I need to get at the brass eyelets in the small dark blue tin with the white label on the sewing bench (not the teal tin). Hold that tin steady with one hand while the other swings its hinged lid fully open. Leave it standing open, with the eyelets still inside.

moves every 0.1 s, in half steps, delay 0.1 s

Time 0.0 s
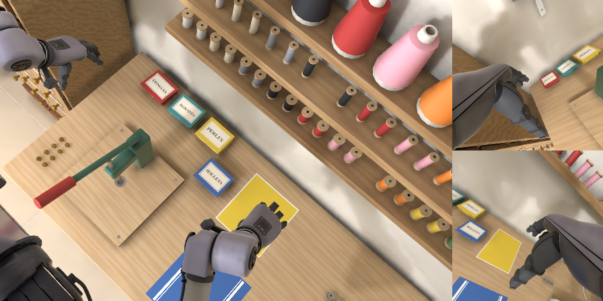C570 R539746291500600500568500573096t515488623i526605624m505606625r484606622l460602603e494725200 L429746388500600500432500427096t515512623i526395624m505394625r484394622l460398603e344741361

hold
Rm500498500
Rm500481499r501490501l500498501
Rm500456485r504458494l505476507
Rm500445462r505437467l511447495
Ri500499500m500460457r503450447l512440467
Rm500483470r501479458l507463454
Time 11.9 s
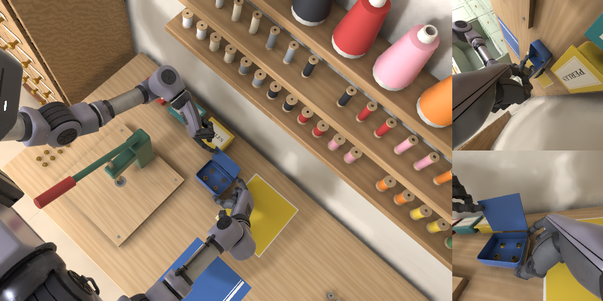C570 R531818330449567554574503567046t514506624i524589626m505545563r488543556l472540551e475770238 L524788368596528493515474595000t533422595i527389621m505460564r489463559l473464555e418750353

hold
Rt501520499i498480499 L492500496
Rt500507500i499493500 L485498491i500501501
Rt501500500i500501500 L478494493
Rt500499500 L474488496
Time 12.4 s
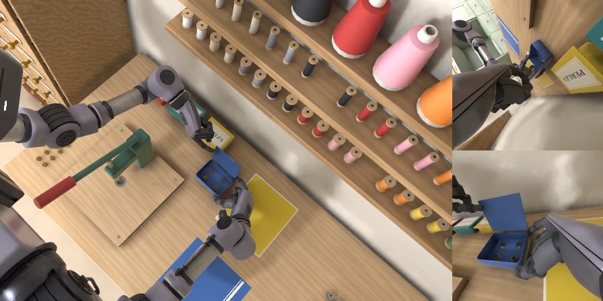C570 R531818330449567554574503567047t514505624i524589626m505545563r488543556l472540551e475770238 L523788367596528494514474595000t533422595i526390621m505460564r489463559l473464555e417752352

L468484502
R500500500t500499500i500500501 L466482506
R506494494t500497500i500502500 L465480510
R513486487t500492500i500507500m500499503r500499503l500499502 L467480512
R523472477t501490500i501510499m500499507r500498506l500499504 L469480510
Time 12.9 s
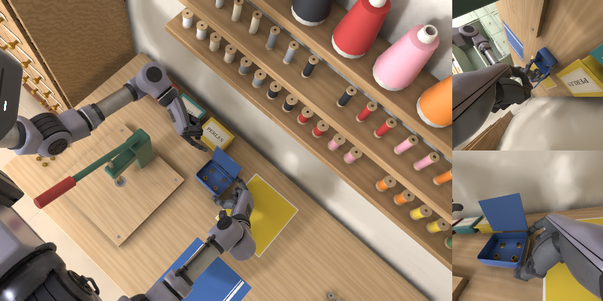C570 R531817330449567554574503567052t514502624i525592626m505545563r488543556l472540551e476769236 L513783369596528494514474595000t533422595i526390622m505460564r489463559l473464555e409759348

R532458470i501506500m500498507r500497507l500499505 L469480508
R538446466m500500506r500499506l500499505 L475482509
R540442466i500499500m500500504r500500504l500499504 L479486509
R532448472m500501503l500499503 L486488507
R519460481m500500502 L490492503
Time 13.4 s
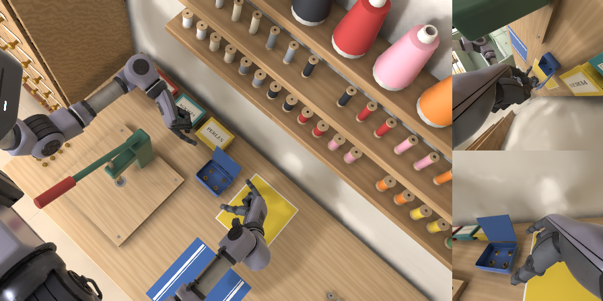C570 R540805322449567554574503567064t515492624i525600626m505543572r489540564l473538558e484765227 L507778371596528494514474595000t533422595i526390622m505460564r489463559l473464555e405761349

R511476491r500500501 L494496504
hold
hold
hold
hold
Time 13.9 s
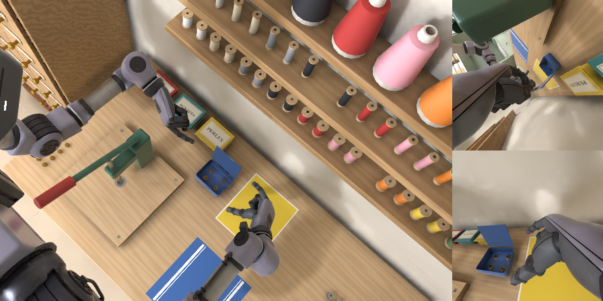C570 R542800320449567554574503567064t515492624i525600626m505543574r489540566l473537559e487762224 L505777372596528494514474595000t533422595i526390622m505460564r489463559l473464555e404761349

hold
hold
hold
hold
hold
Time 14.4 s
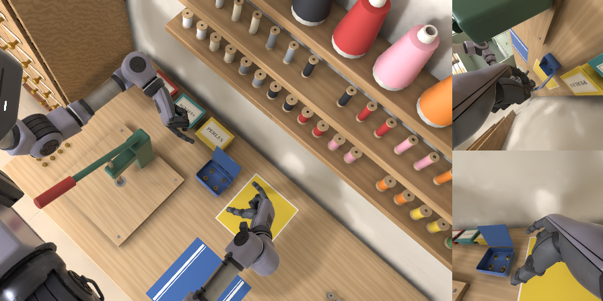C570 R542800320449567554574503567064t515492624i525600626m505543574r489540566l473537559e487762224 L505777371596528494514474595000t533422595i526390622m505460564r489463559l473464555e404761349

hold
hold
hold
hold
hold
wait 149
done
